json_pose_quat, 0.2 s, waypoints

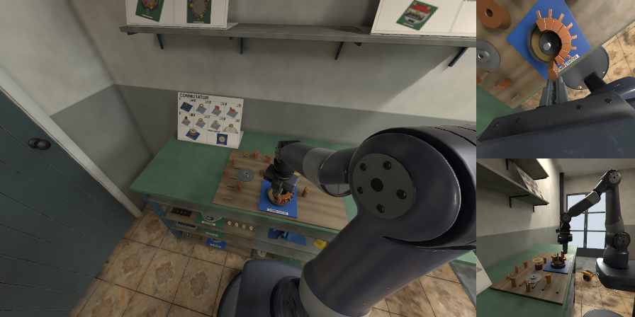R 388 96 139, 0 0 -100, -39 -92 0, 5. Base. Camera 19 171 690, 68 15 -72, 22 -98 0
{"arm": {"position": [0.388, 0.096, 0.139], "rotation": [0.001, 0.980, -0.198, 0.000], "gripper": 0.005}, "base": [0.000, 0.000, 0.000]}

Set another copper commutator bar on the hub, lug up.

{"arm": {"position": [0.390, 0.091, 0.099], "rotation": [0.002, 0.980, -0.199, 0.000], "gripper": 0.000}}
